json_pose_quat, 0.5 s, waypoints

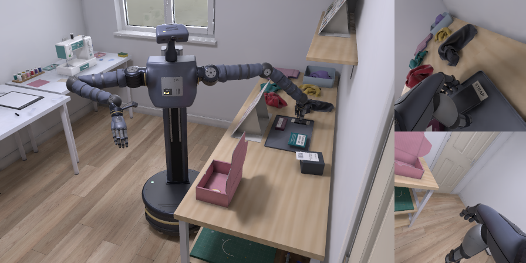R 449 -245 189, 20 5 -98, 94 26 21, 90, tips 15 -6 125, 21 100 125, 4 99 125, -13 99 122, -28 100 105. L -40 857 32, 0 -1 -100, 91 -41 0, 63, tips 15 -8 124, 21 -85 125, 4 -86 125, -12 -86 121, -28 -88 109. Base. Camera 1925 80 1085, -87 3 -50, 4 100 -1
{"right": {"position": [0.449, -0.245, 0.189], "rotation": [0.065, 0.604, 0.790, 0.083], "gripper": 0.090, "thumb": [0.015, -0.006, 0.125], "index": [0.021, 0.100, 0.125], "middle": [0.004, 0.099, 0.125], "ring": [-0.013, 0.099, 0.122], "little": [-0.028, 0.100, 0.105]}, "left": {"position": [-0.040, 0.857, 0.032], "rotation": [0.004, 0.839, 0.544, -0.002], "gripper": 0.063, "thumb": [0.015, -0.008, 0.124], "index": [0.021, -0.085, 0.125], "middle": [0.004, -0.086, 0.125], "ring": [-0.012, -0.086, 0.121], "little": [-0.028, -0.088, 0.109]}, "base": [0.000, 0.000, 0.000]}

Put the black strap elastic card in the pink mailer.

{"right": {"position": [0.449, -0.246, 0.189], "ring": [-0.012, 0.100, 0.122]}, "left": {"position": [-0.039, 0.857, 0.018], "rotation": [0.003, 0.839, 0.545, -0.002]}}
